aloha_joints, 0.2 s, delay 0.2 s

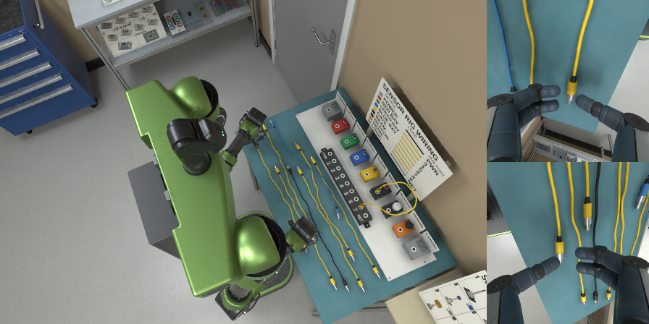R joints -20 -29 123 6 -113 26, 271 -166 895, 34 -7 -94, 94 -4 34, 20, tips 0 -19 129, 12 18 130, -12 18 131. L joints 33 -20 114 -19 -114 -33, 273 377 878, 23 10 -97, -97 -3 -24, 20, tips 0 19 129, 12 -18 131, -12 -19 131. Torso joints 749. Base. Camera 85 -379 2434, 6 40 -92, 92 -38 -11
[0.576, -0.354, 1.991, -0.324, -1.984, -0.580, 0.16, 0.000, 0.019, 0.129, 0.012, -0.018, 0.131, -0.012, -0.019, 0.131, -0.358, -0.512, 2.146, 0.103, -1.971, 0.453, 0.16, 0.000, -0.019, 0.129, 0.012, 0.018, 0.130, -0.012, 0.018, 0.131, 0.749, 0.000, 0.000, 0.000]

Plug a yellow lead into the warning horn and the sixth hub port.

[0.576, -0.354, 1.991, -0.324, -1.983, -0.580, 0.16, 0.000, 0.019, 0.130, 0.012, -0.019, 0.131, -0.012, -0.018, 0.131, -0.373, -0.484, 2.088, 0.092, -1.985, 0.457, 0.16, 0.000, -0.019, 0.129, 0.012, 0.018, 0.130, -0.012, 0.018, 0.130, 0.749, 0.000, 0.000, 0.000]
